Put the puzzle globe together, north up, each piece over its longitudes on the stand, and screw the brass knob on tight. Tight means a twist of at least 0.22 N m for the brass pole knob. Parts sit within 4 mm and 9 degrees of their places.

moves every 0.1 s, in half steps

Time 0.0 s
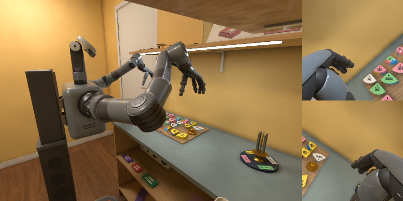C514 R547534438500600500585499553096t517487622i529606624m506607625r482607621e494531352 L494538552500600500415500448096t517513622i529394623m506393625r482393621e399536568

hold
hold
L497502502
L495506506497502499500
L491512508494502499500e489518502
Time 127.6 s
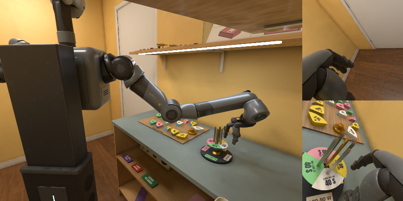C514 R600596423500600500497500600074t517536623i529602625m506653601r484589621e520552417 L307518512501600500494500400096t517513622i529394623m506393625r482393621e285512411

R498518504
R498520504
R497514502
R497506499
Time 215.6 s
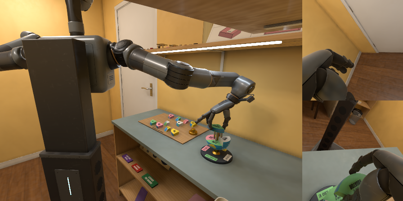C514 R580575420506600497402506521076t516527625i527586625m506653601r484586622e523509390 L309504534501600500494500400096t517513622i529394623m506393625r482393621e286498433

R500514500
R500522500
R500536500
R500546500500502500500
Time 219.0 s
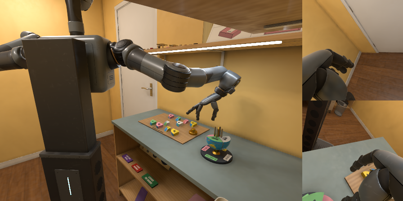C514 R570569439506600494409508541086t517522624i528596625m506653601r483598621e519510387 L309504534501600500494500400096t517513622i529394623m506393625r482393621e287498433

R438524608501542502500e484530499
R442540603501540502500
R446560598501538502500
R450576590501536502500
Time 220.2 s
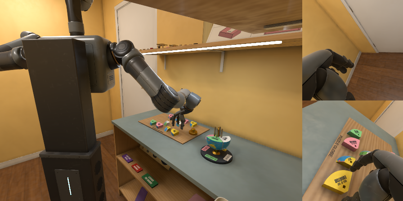C514 R544602484500600493450506586086t517522624i528596625m506653601r483598621e511533397 L309504534501600500494500400096t517513622i529394623m506393625r482393621e286498433

hold
R500500500
R499502498
R492506498
R483512500
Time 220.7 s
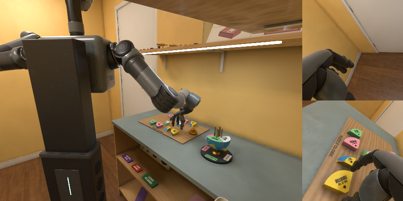C514 R543603484500600492450506587086t517522624i528596625m506653601r483598621e511533396 L309504534501600500494500400096t517513622i529394623m506393625r482393621e287498433

R473522499
R468530500
R478534500
R490532500
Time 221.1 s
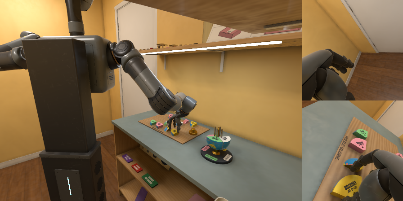C514 R538609484500600492450507587086t517522624i528596625m506653601r483598621e508535396 L309504534501600500494500400096t517513622i529394623m506393625r482393621e287498433

R497524499
R500516500
hold
hold
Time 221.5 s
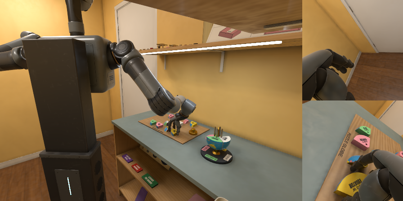C514 R537613484500600492450506587086t517522624i528596625m506653601r483598621e508536397 L309504534501600500494500400096t517513622i529394623m506393625r482393621e287498433

hold
Rt500508500i499493500r501490500
hold
Ri499493500r501492500
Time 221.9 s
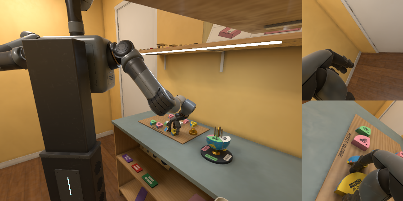C514 R537612484500600492450506587077t517528624i528590625m506653601r484589621e508536397 L309504534501600500494500400096t517513622i529394623m506393625r482393621e286498433

hold
Rt500503499i500495500
Rt499504499i499493500r500498500
Rt499506498i499492500r500497500
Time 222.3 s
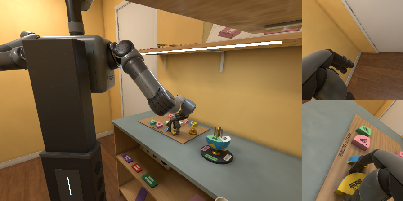C514 R537612484500600492450506587076t516528624i527588625m506653601r484588621e508536397 L309504534501600500494500400096t517513622i529394623m506393625r482393621e286498433

Rt500507498i499492500
Rt501508497i499492500r500497499
Rt502509497
hold
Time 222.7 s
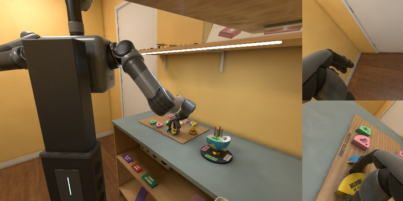C514 R537612484500600492450506587075t516528623i527587625m506653601r484587620e508536397 L309504534501600500494500400096t517513622i529394623m506393625r482393621e286498433

hold
R500494500
R500486500
R502474499500502500500
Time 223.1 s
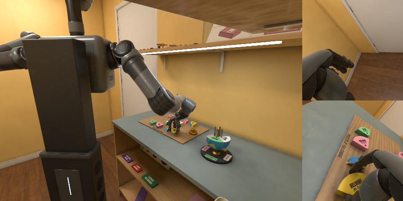C514 R537610484500600492450507587075t516529623i527587625m506653601r484587620e508536396 L309504534501600500494500400096t517513622i529394623m506393625r482393621e286498433

R505460497500506500500
R514446488500516500500
R523436477501530502500
R537430462501550502500
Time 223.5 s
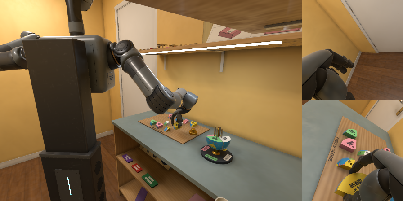C514 R541598480498600493467506594075t516529623i527587625m506653601r484587620e506532391 L309504534501600500494500400096t517513622i529394623m506393625r482393621e286498433

R550424453500564500500
R556422447500572500500
R559422445501578502500
R561426444501580502500
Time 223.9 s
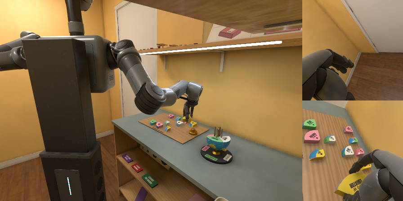C514 R554581468494600496523505597075t516529623i527587625m506653601r484587620e496528380 L309504534501600500494500400096t517513622i529394623m506393625r482393621e287498433

R561434444501578502500e457506486
R561446444500578500500
R561464444500580500500
R561480444502580499500
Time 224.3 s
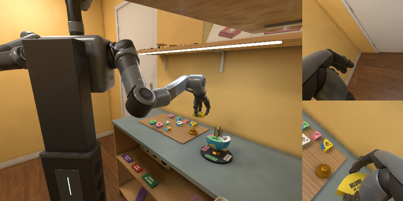C514 R567570456493600501574504567075t516529623i527587625m506653601r484587620e488531379 L309504534501600500494500400096t517513622i529394623m506393625r482393621e287498433

R561494444502578499500
R561500444500578500500
R559502445500578500500
R555504450500572500500
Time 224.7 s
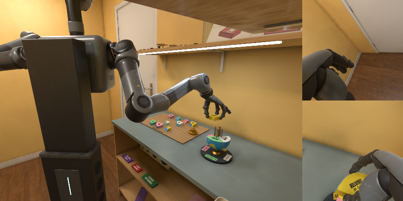C514 R581569443495600507599504514075t516529623i527587625m506653601r484587620e486538385 L309504534501600500494500400096t517513622i529394623m506393625r482393621e287498433

R547508458499562498500
R536508468499548498500
R522510480499532498500
R510510490499516498500
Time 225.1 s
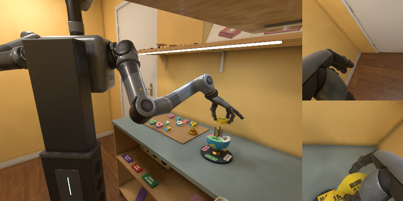C514 R588571437498600508598503482075t516529623i527587625m506653601r484587620e488543391 L309504534501600500494500400096t517513622i529394623m506393625r482393621e287498433

R503508498
R500504500498500501500
hold
hold
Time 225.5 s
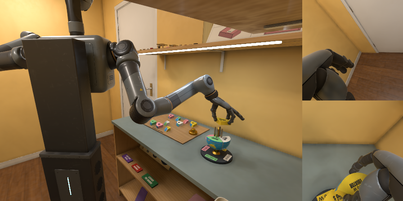C514 R588572437498600507598503481075t516529623i527587625m506653601r484587620e488543392 L309504534501600500494500400096t517513622i529394623m506393625r482393621e287498433

R500504500
R500508500502498499500
R497512499
R497516499502498499500
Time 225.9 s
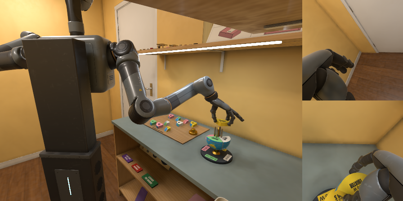C514 R587574437499600508598503482075t516529623i527587625m506653601r484587620e487543392 L309504534501600500494500400096t517513622i529394623m506393625r482393621e287498433

R500514500
R500512500
R500514500
R500520500500498500500
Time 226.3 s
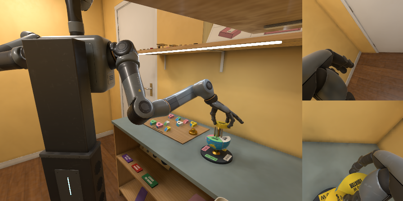C514 R588577437499600508598503482075t516529623i527587625m506653601r484587620e486544392 L309504534501600500494500400096t517513622i529394623m506393625r482393621e287498433

R497532499500492500500
R497544499500488500500
R498544501500490500500
R500538500502494499500
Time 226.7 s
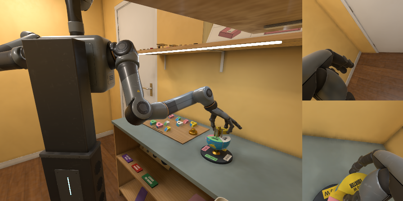C514 R587586437498600508599503489075t516529623i527587625m506653601r484587620e484545392 L309504534501600500494500400096t517513622i529394623m506393625r482393621e287498433

R500524500
R500514500500506500500
R503506501500512500500
R503502501500514500500
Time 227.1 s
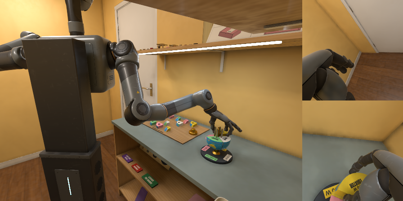C514 R587589437499600509599503484075t516529623i527587625m506653601r484587620e483546394 L309504534501600500494500400096t517513622i529394623m506393625r482393621e287498433

R503500501500514500500t501501502i500501500r500502502
R503500501500510500500t501502502
Rt502503502i500502500
R500502500500502500500t502506501r500502501
